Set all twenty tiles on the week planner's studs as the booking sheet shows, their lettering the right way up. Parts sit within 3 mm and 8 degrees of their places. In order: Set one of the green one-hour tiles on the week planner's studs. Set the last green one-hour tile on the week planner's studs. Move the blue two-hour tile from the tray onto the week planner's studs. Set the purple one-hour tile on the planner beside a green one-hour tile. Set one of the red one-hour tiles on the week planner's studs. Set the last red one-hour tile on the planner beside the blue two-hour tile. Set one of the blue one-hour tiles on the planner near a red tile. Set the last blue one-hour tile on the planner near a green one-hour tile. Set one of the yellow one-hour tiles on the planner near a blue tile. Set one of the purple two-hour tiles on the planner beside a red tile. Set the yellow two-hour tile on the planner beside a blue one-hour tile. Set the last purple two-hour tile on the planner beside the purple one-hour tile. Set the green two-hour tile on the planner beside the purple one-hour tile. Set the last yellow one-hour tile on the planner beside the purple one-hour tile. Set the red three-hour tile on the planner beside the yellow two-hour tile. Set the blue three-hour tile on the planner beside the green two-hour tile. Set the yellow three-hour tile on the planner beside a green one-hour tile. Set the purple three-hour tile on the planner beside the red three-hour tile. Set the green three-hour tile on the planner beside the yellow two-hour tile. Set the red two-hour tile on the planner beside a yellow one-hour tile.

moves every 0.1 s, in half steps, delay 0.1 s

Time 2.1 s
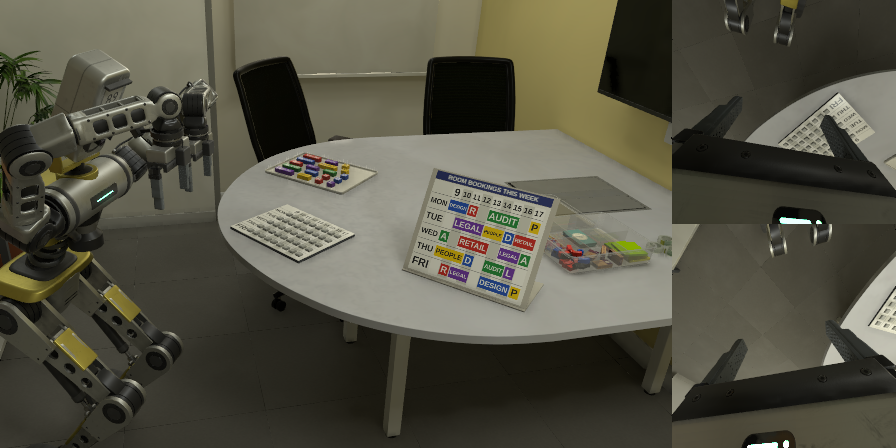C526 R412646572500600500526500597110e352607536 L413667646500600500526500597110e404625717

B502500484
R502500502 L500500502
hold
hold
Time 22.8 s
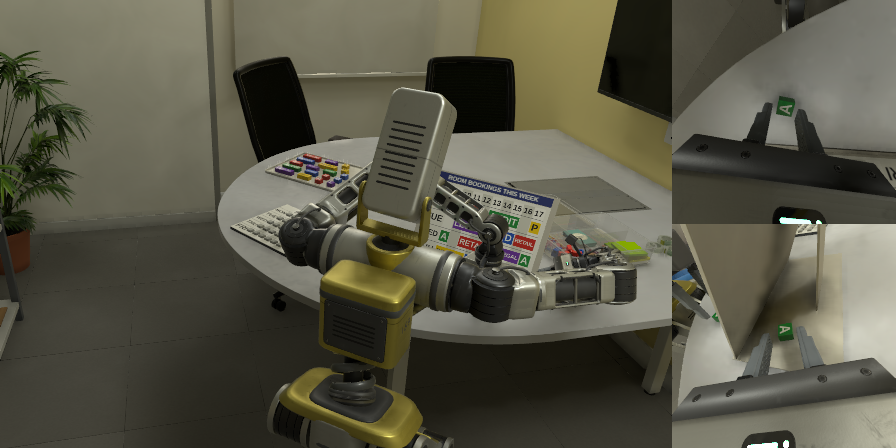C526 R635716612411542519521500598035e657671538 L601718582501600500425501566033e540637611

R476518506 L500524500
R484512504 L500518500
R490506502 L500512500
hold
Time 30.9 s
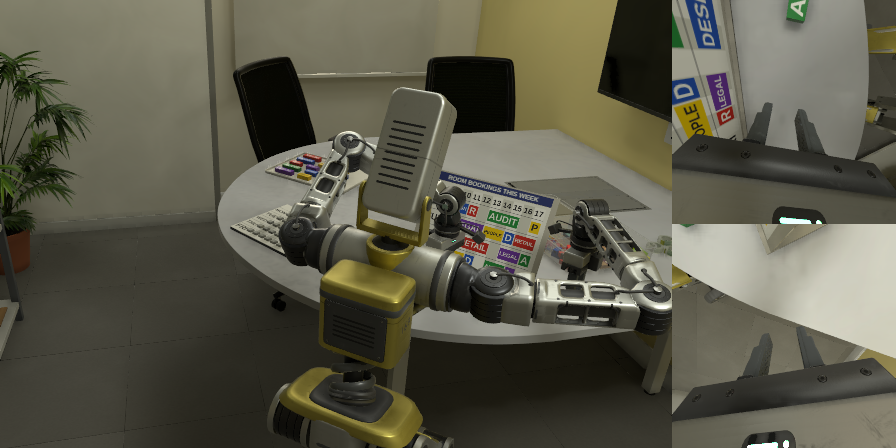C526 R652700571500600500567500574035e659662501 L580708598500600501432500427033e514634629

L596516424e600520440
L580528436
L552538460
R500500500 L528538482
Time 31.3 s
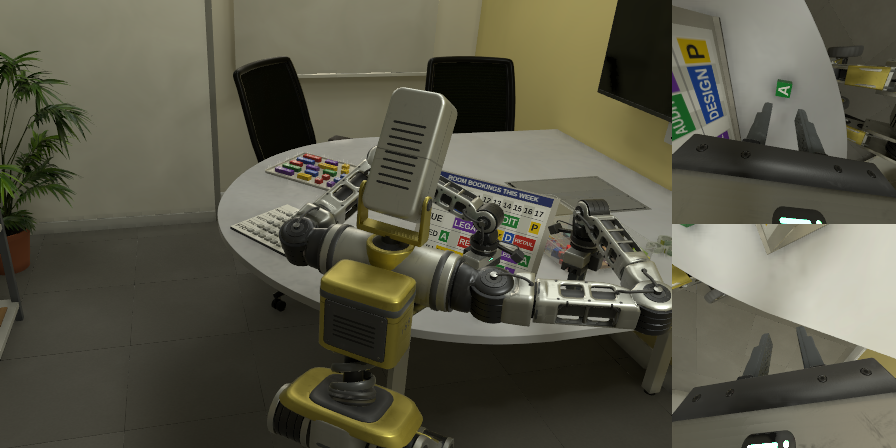C526 R652699571500600500567500574035e659662501 L599713582500600501431500427033e538639615

L512526496
L504512500
L500504502
hold
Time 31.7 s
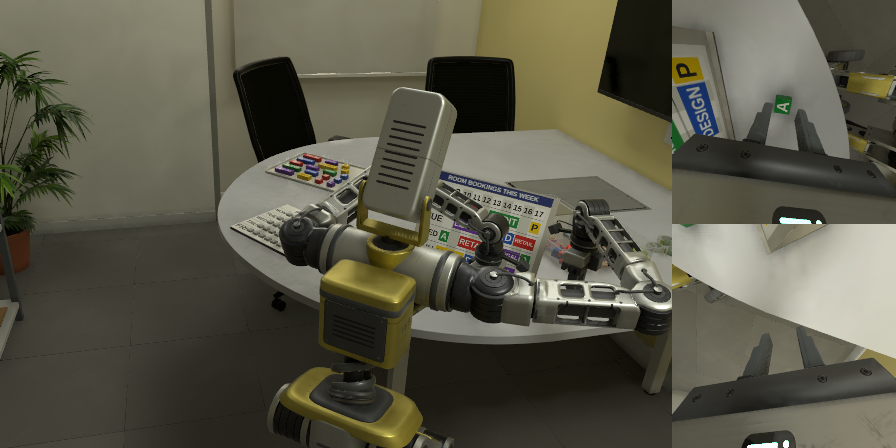C526 R652699571500600500567500574035e659662501 L600717581500600500431501427033e539641614

hold
hold
L502514502498494500500
L502526504498490502500
L502532502500492502500
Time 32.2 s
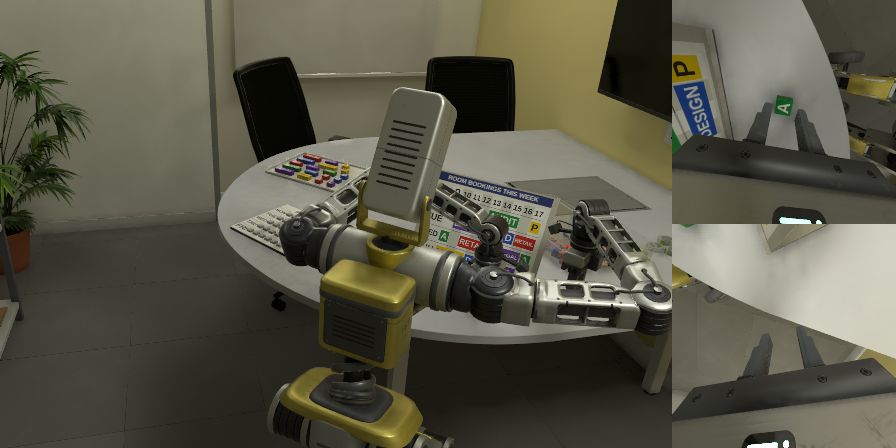C526 R652699571500600500567500574035e659662501 L600719582500600500434500425033e539642615

L500528500500496500500
L500518500
L500506500
hold
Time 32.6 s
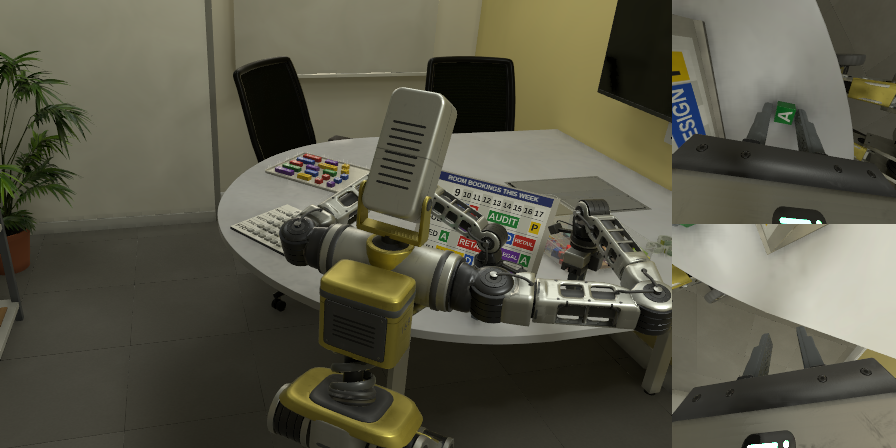C526 R652699571500600500567500574035e659662501 L601724582500600500436500423033e541645615

hold
L500500500500500500467
hold
hold
hold
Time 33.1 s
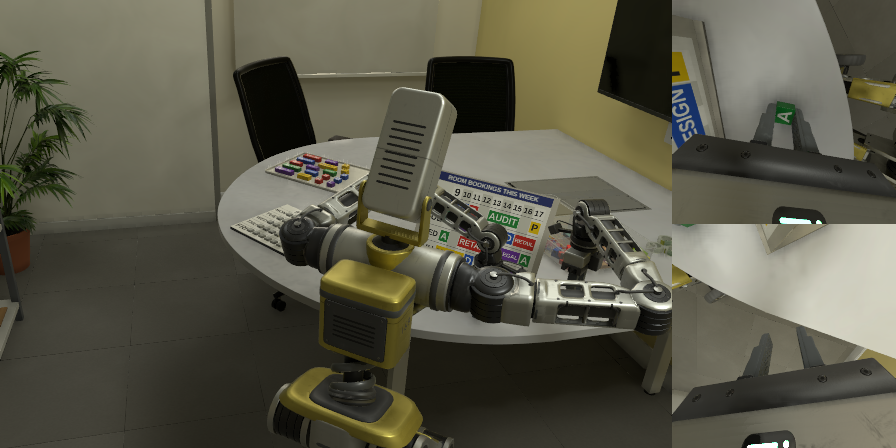C526 R652699571500600500567500574035e659662501 L601724582500600500436500423023e541645615

L500492500
L500478500
L492452506
L478422518
L456420538
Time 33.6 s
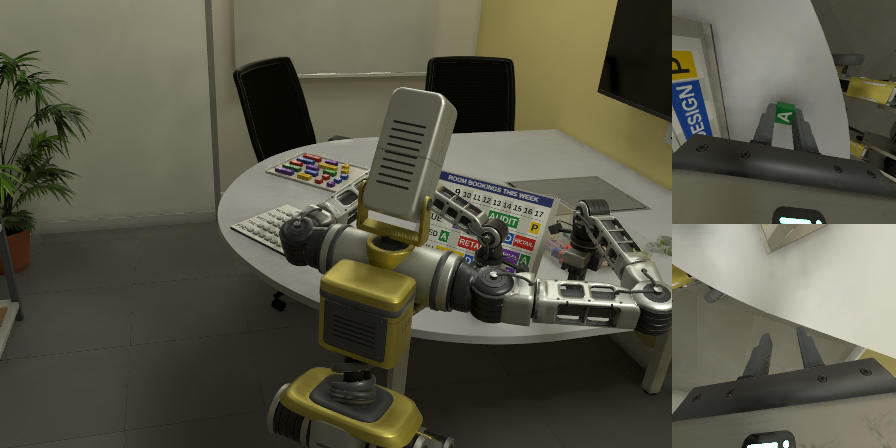C526 R652700571500600500567500574035e659662501 L599716583500600500436500423023e537640616

L428444560
L408472578e400472558
L400490586500502500500e390482556
L396500588
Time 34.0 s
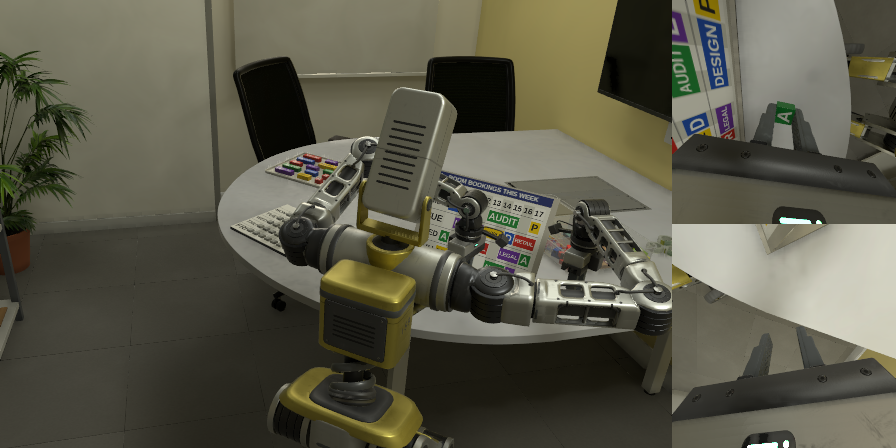C526 R652700571500600500567500574035e659662501 L586706594500600500436500423023e522634625

L394502588
L394502588
L396500588
L394502590500502502500e378516509
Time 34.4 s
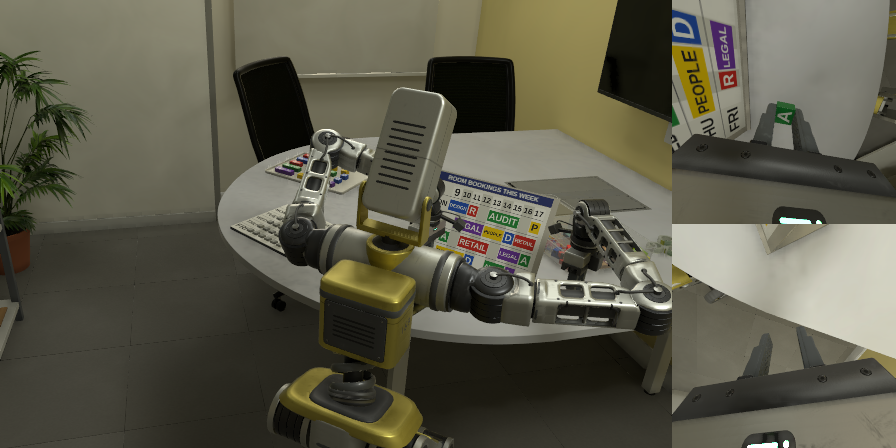C526 R652699571500600500567500574035e659662501 L564705613501600500435500424023e496635634

L394502590
L396502588
L396500588
L396500588e402530476
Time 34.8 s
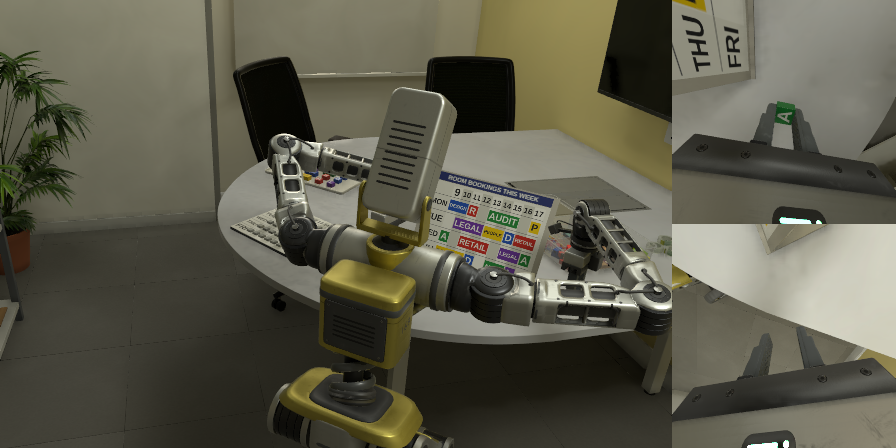C526 R652699571500600500567500574035e659662501 L538706634501600499434500425023e463642634

L394500590e412528470
L394500590502502502500e424532470
L396502590e434532470
L396502590e450528474
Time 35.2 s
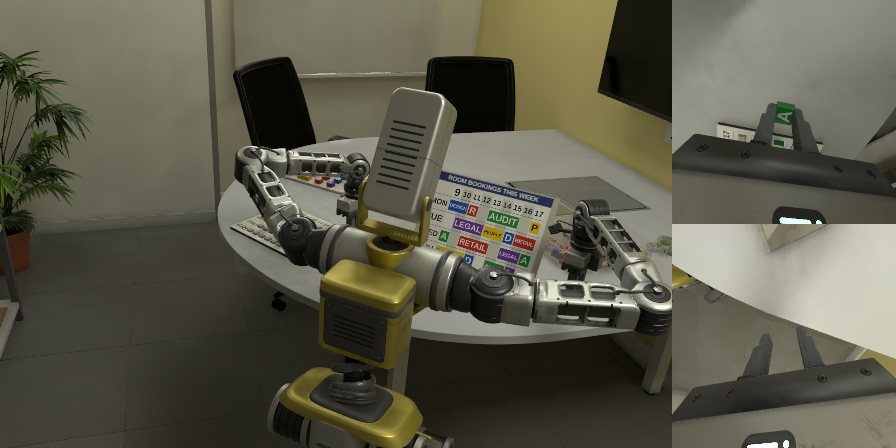C526 R652699571500600500567500574035e659662501 L515705653501600500434500425023e446649627

L396500590e462522478
L394500590
L394500590
L394500590500502502500
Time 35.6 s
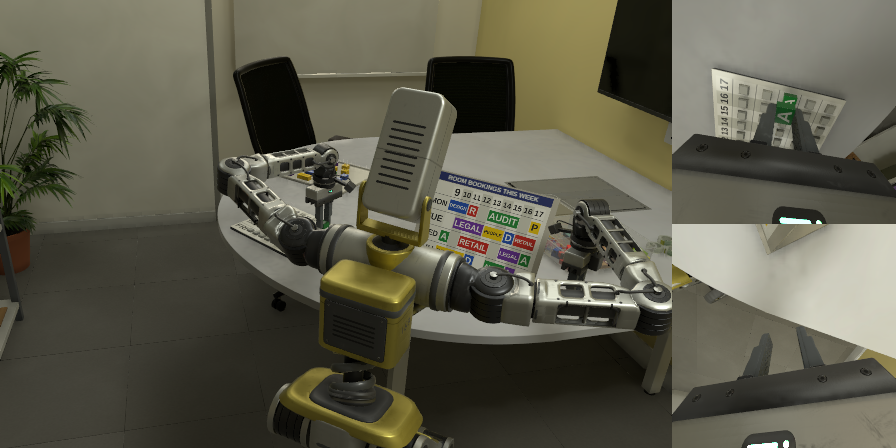C526 R652699571500600500567500574035e659662501 L496706669501600500433500425023e440652624

L396500592
L396500590
L396502590e528494520
L408508580e538494528
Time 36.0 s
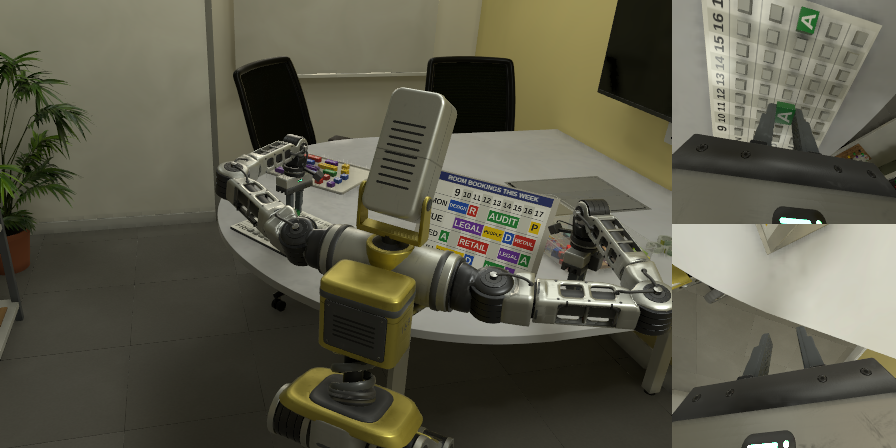C526 R652699571500600500567500574035e659662501 L470706690501600499433499426023e441654626

L428516566
L452528544
L478536524
L494532508
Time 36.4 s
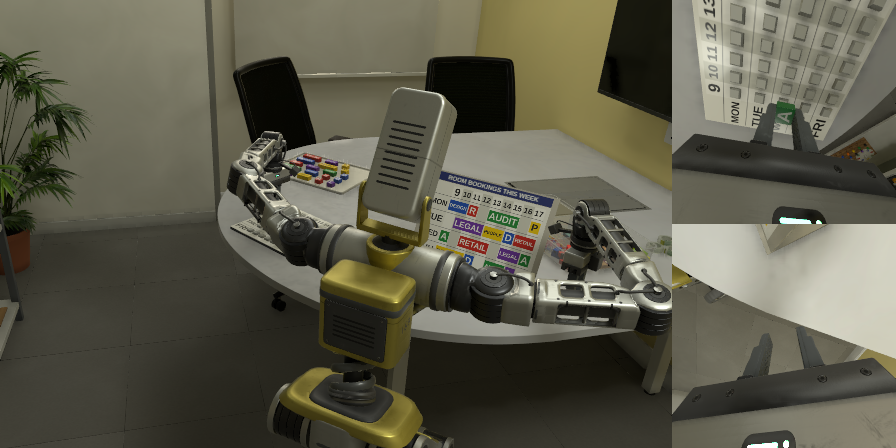C526 R652699571500600500567500574035e659662501 L457709701500600499433499426023e447655630

L500522502
L502510502
L502504502
hold
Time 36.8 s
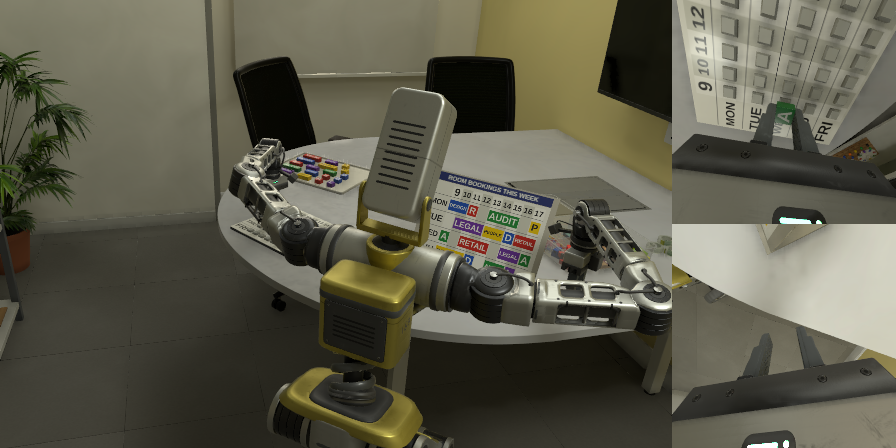C526 R652699571500600500567500574035e659662501 L456714702500600500433499426023e448657631

hold
L498510500
L498520500
L498526502
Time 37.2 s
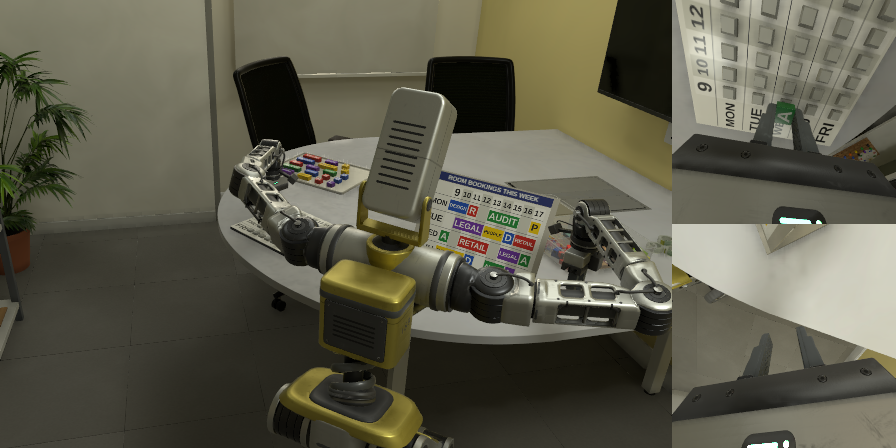C526 R652699571500600500567500574035e659662501 L456717702500600500433499426023e448658631

L500526500502500500500
L500520500
L498514500
L500510502
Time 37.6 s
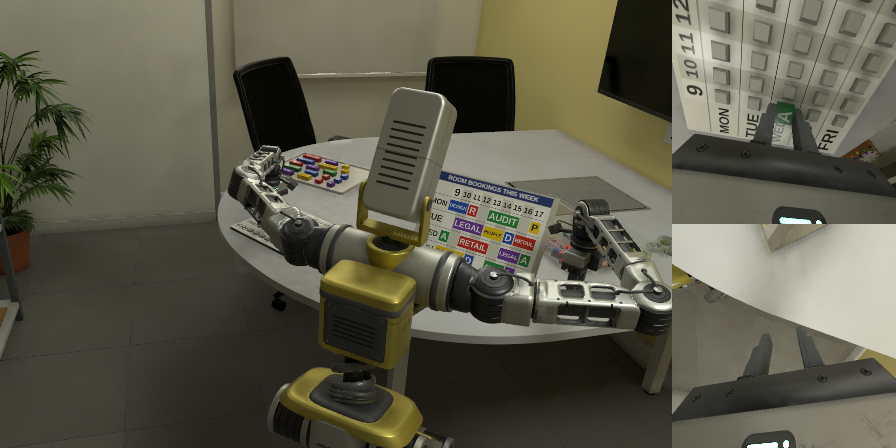C526 R652699571500600500567500574035e659662501 L456721702500600500433500426023e447659631

hold
hold
L502502502500500500510
hold
L500502500
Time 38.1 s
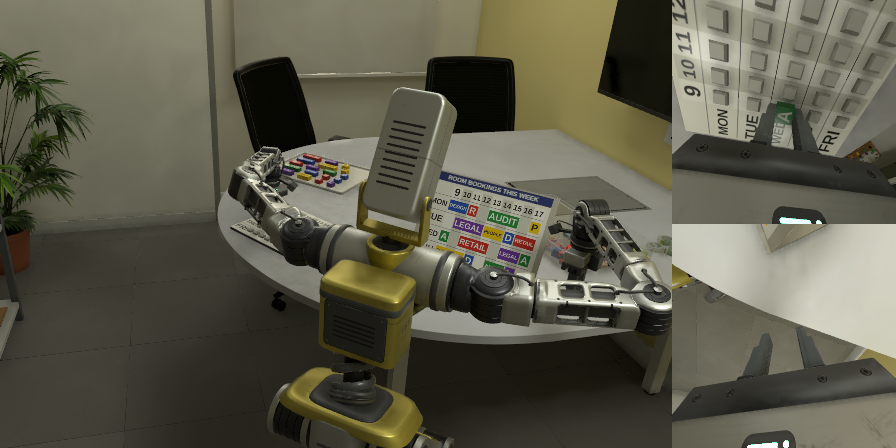C526 R652699571500600500567500574035e659662501 L456721702500600500433500426031e448660631

L498500500
hold
Le498510500
Le496518500
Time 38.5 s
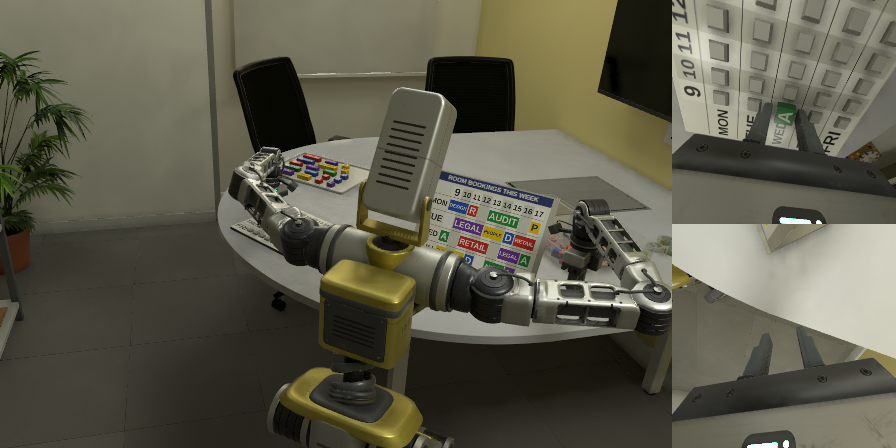C526 R652699571500600500567500574035e659662501 L456721702500600500433500426033e448660631

Le494524498
L500500500
Le498520502
hold
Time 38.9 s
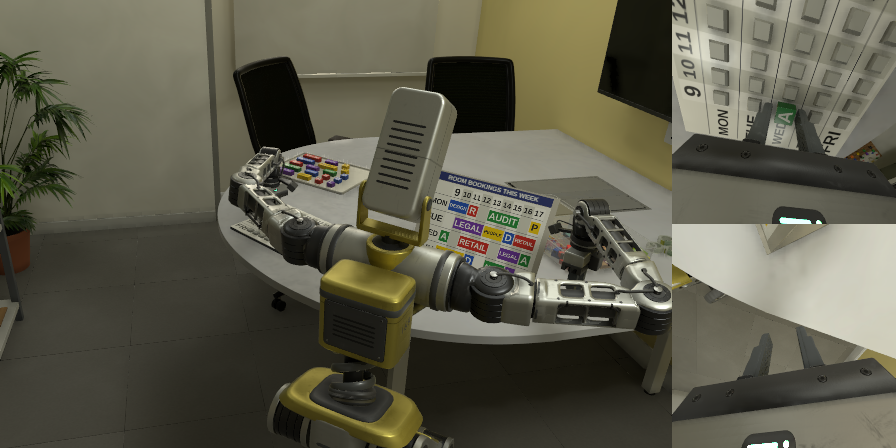C526 R652699571500600500567500574035e659662501 L456721702500600500433500426033e447664631

Re500498500 Le498522500
Re500496502 Le500524500
Le502522500
Le502520498
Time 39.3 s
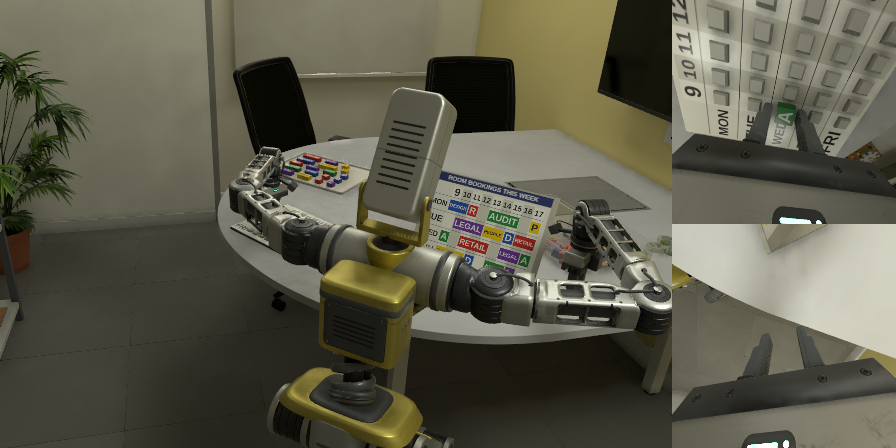C526 R652699571500600500567500574035e659662501 L456721702500600500433500426033e447669631

Le502520498
Le506522504
R498496500 L502496500
R490482504 L500484500
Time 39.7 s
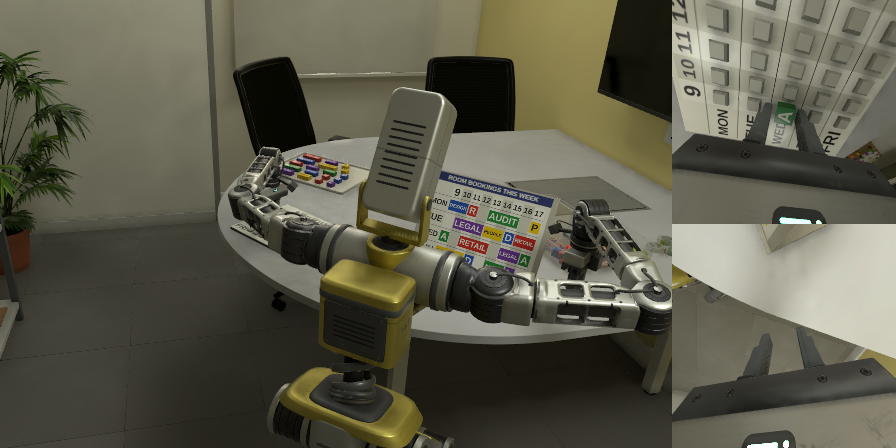C526 R652699571500600500567500574035e658662501 L456721702500600500433500426033e447673631

R472462510 L496460496
R440438522 L488428480
R414428532 L474400458
R398448538 L454390426
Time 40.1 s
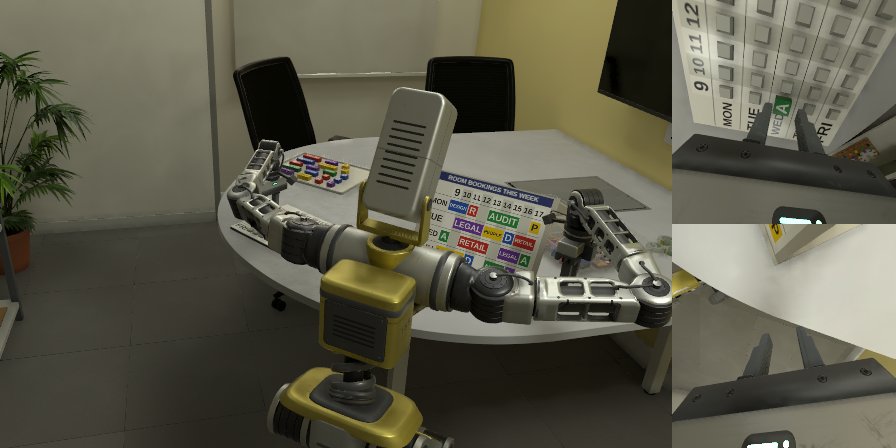C526 R643689574500600500567500574035e659656510 L454710699500600500433500426033e443669628

R390476540500498500500e496460576 L438402400
R388492542e490460580 L430432388
R388498542e484464586 L430462386
R390502542e476464590 L434486390
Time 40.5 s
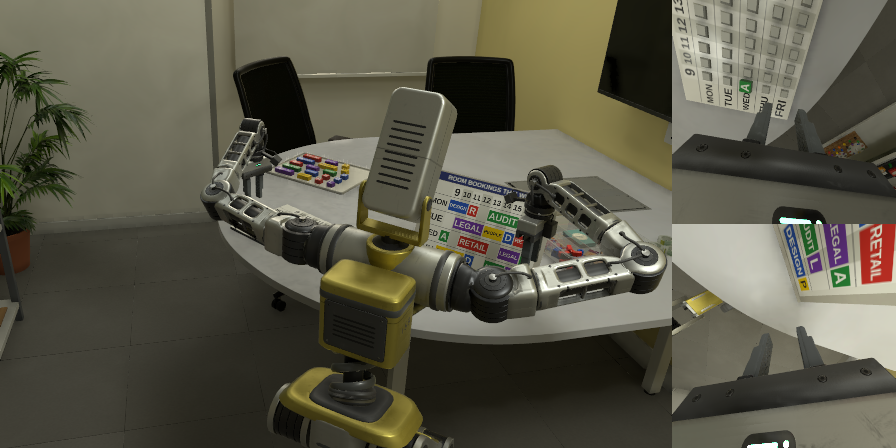C526 R622684582501600500566500575035e658650523 L443693681499600501433500426033e430666616

R392500540 L442498406
R398500538 L462502438
R412502534 L482502468
R442502524 L494502488
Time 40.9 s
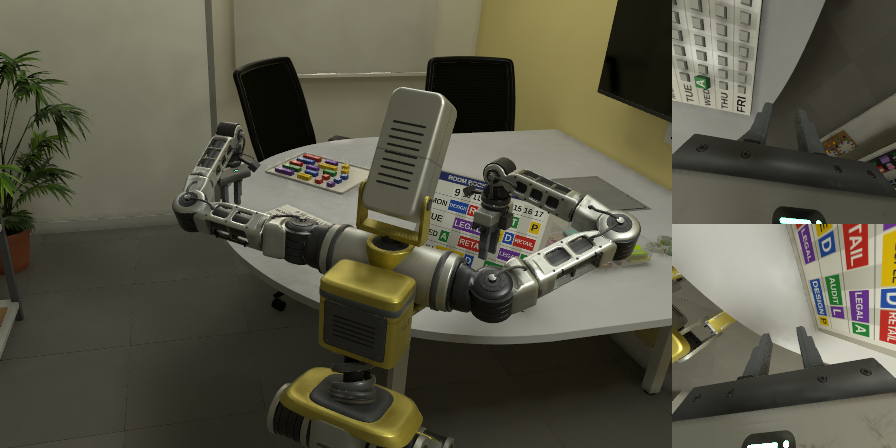C526 R596684591501600500566500575035e649641547 L431691661500600501433500426033e418664596

R470500512
hold
R498500500
R500500500
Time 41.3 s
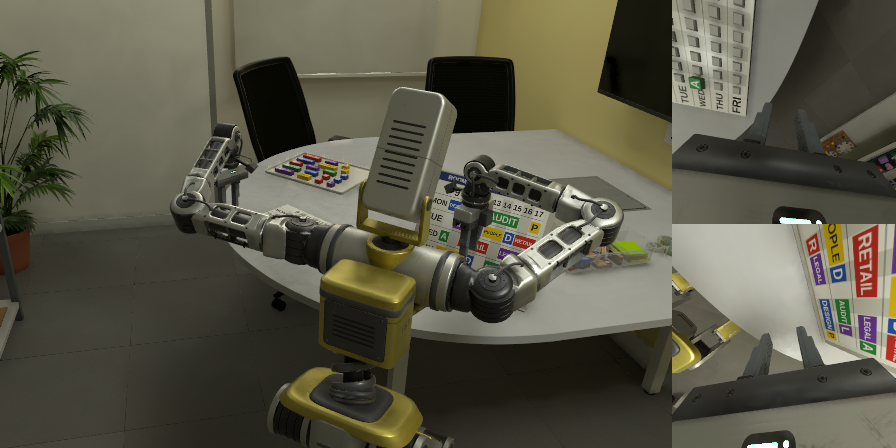C526 R590684594500600500566500575035e647640551 L430691661500600500433500426033e418664595

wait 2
B498500497
B496500492
B493500486
B491500481
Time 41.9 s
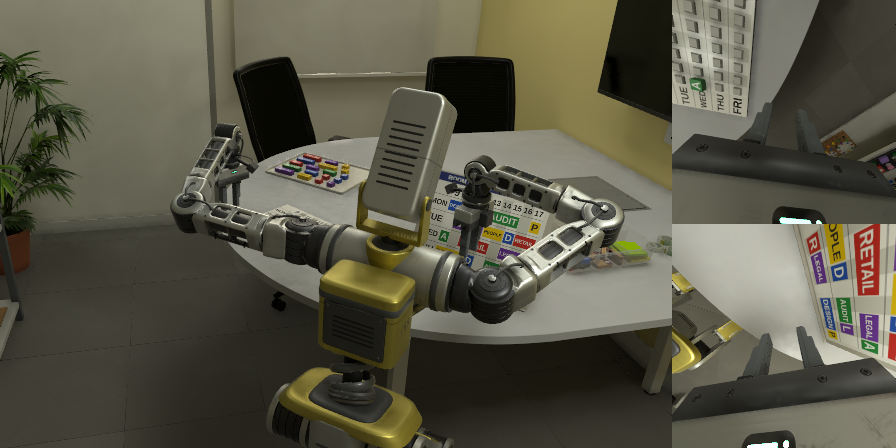C526 R591684592500600500567500574035e647641549 L431691661500600500432500427033e418664596

B488500477
L502500500 B486500472
B484501467
B481501462
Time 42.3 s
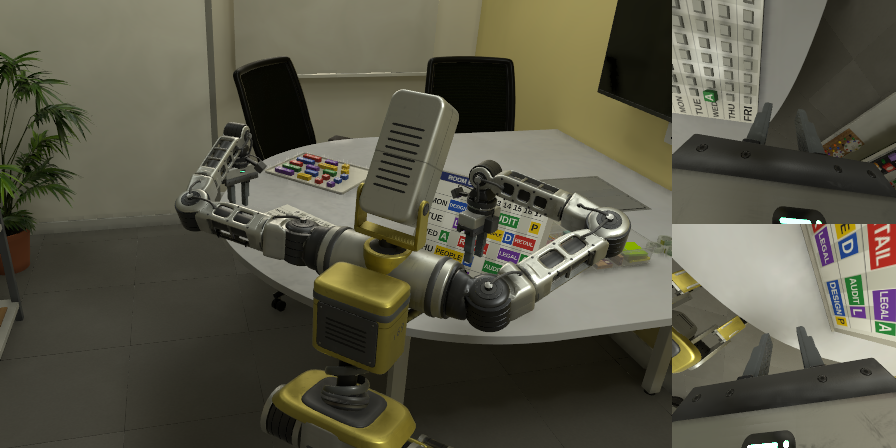C526 R593684582500600500573500569035e645641532 L440691664500600500426500432033e421664601

B479501458
R500498498 L500498500 B477501453
R502500498 B475501449
B472501445
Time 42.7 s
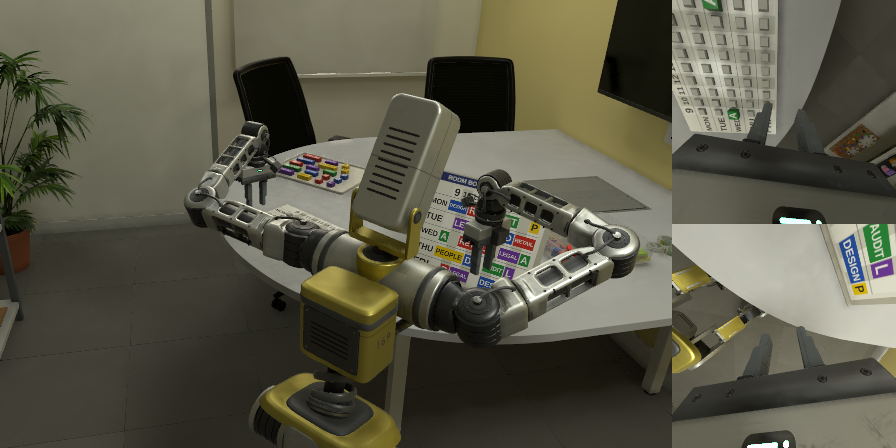C526 R594684568500600500580500560035e641641514 L451691666500600500419500441033e425664605

B470501441
L500500500 B469502438
B467502434
R500500500500502500500 B465502431
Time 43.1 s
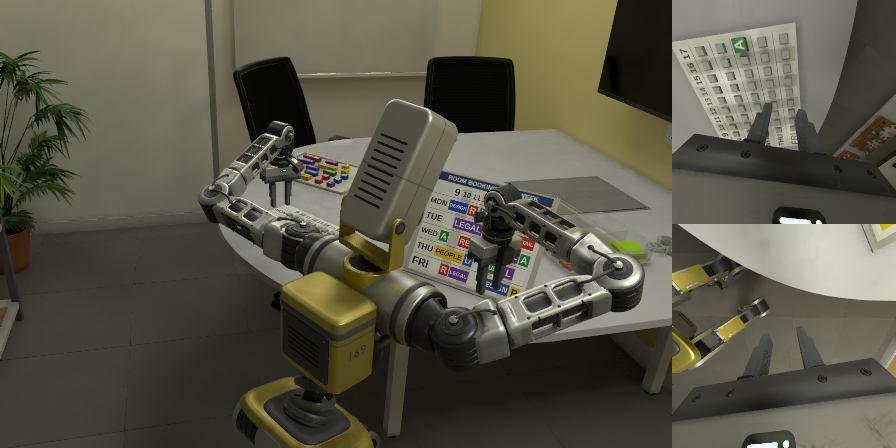C526 R592684542500600500590500543035e625641476 L472691667500600500409500458033e436664614

B464503428
L500500500 B463503425
B462503422
B460503420
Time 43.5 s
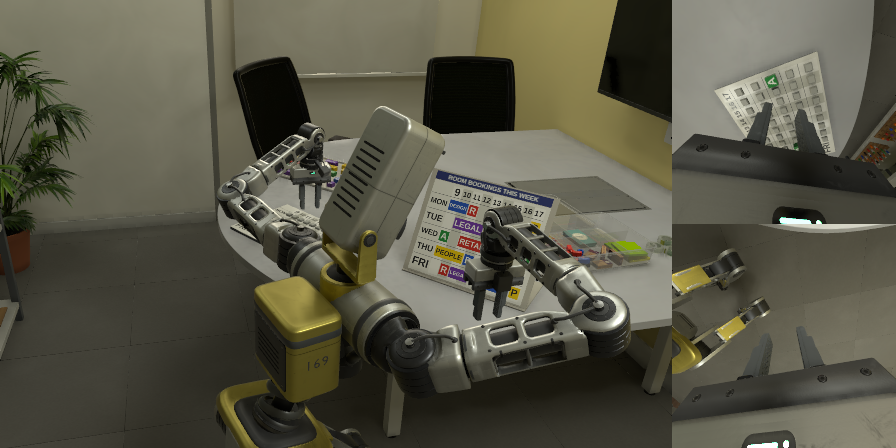C526 R584684515500600500598500521035e601641443 L494691664500600500402500479033e448664619

B459503419
L500500500 B459503417
B458503415
B457503414
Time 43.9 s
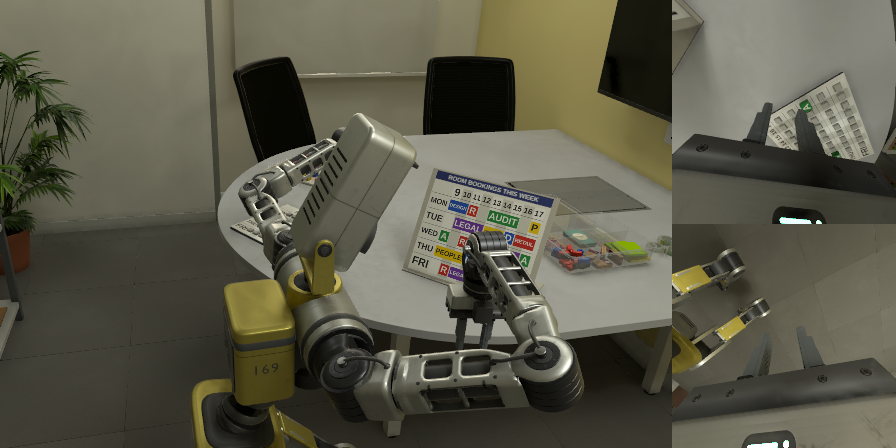C526 R571684491500600500600500500035e576641420 L515691656500600500400500501033e458664622

B457503414
B457504413
B457504413
B457504413
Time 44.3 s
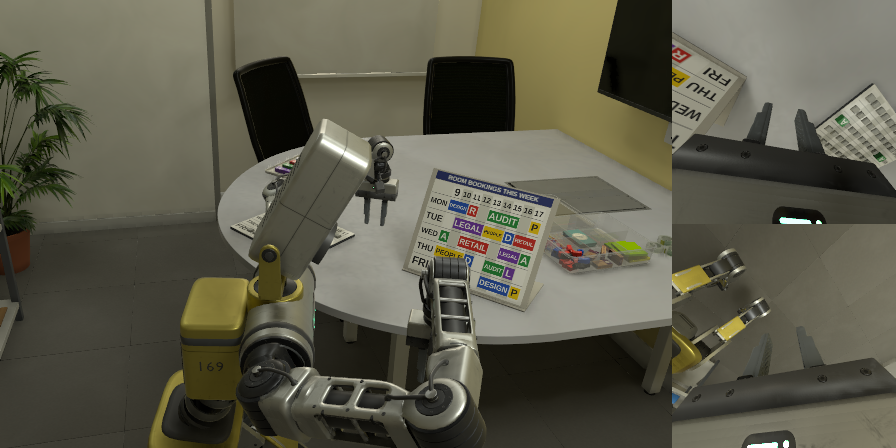C526 R549684467500600500596500474035e535641397 L537691640500600500404500527033e474664622

B457503414
B457503414
B458503415
B459503416
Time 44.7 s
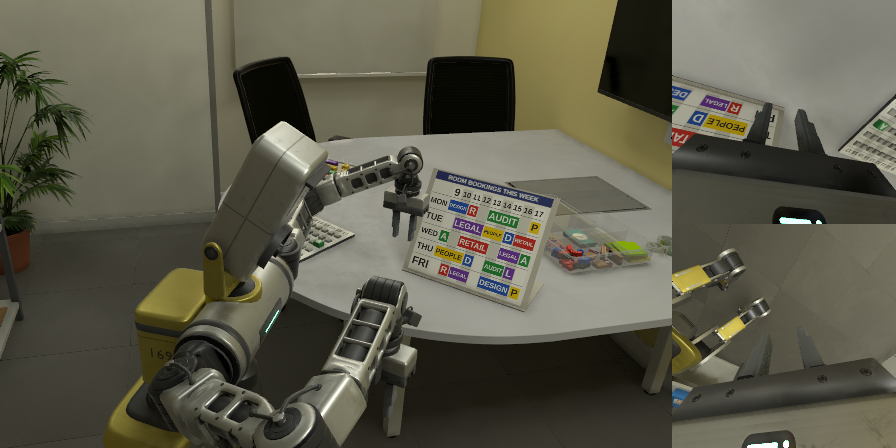C526 R521684449500600500586500450035e490641385 L554691619500600500414500551033e488664619

B459503418
B460503420
B461503423
B463503425
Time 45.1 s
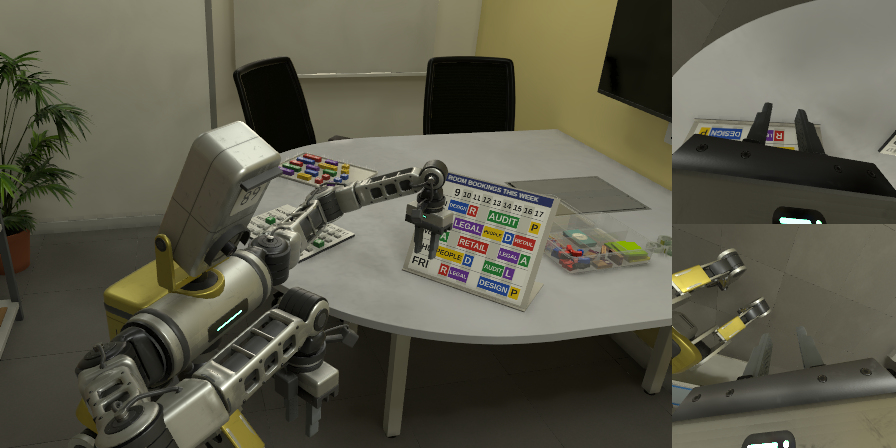C526 R490684439500600500571500430035e444641385 L565691596500600500429500571033e501664612

B464503428
B465502430
B467502434
B469502437
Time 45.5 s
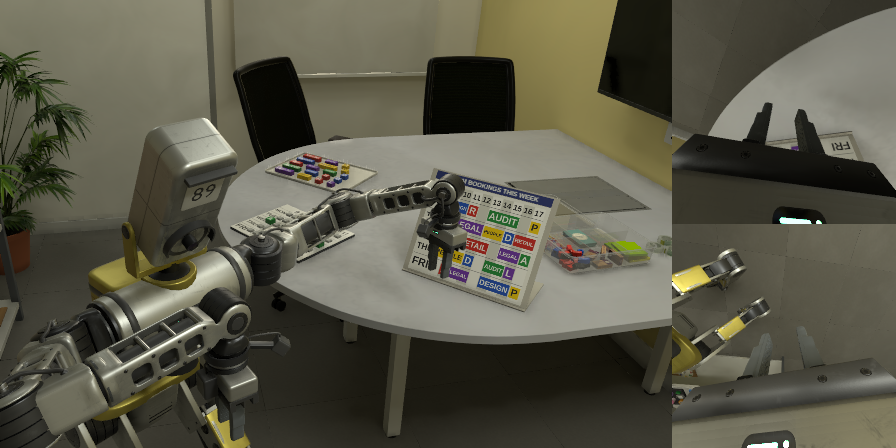C526 R459684438500600500552500415035e397641397 L570691571500600500448500586033e513664601

B471501441
L500500502 B472501444
R500500500 B474501449
B476501453
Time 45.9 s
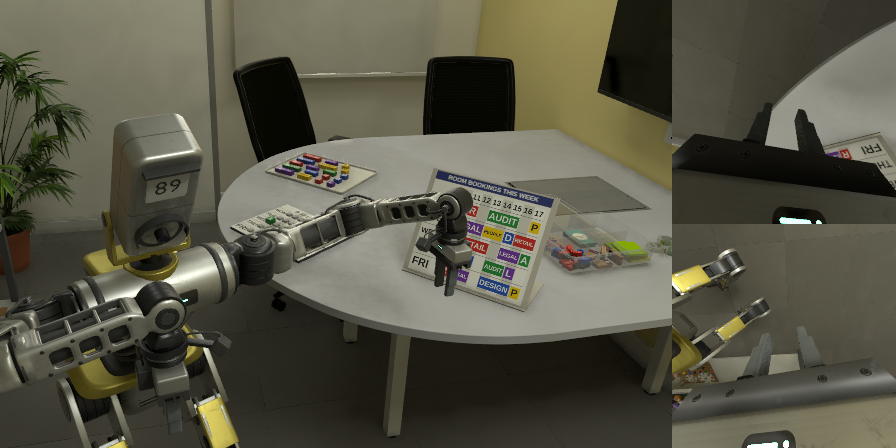C526 R440684440500600500538500407035e376641408 L570691555500600500462500593033e517664595

B479501457
R502500500 B481501462
L500502500 B484501467
L500502502 B486500471
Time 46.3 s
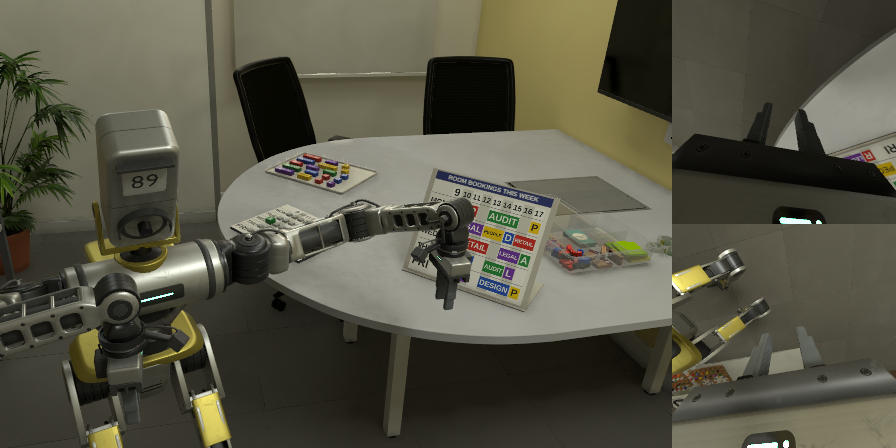C526 R424684445500600500525500403035e356641421 L568691542500600500475500597033e521664588

B488500476
B490500481
B493500486
R502500500500498500500 L500500502 B496500491
